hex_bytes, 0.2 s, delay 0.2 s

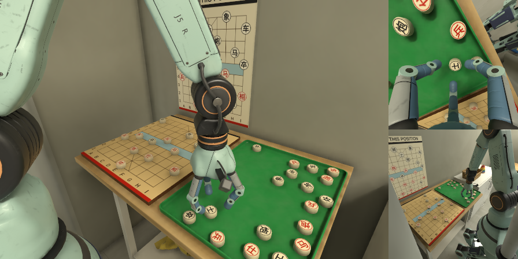R 28 365 388, 0 100 0, -94 0 33, 52, tips 0 -34 146, 30 17 146, -29 17 146. Base. Camera 413, -2 43 90, 100 4 0

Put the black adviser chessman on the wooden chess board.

81D8258827F28187E4B0780081B7FF7E57F38008147F3801800800800
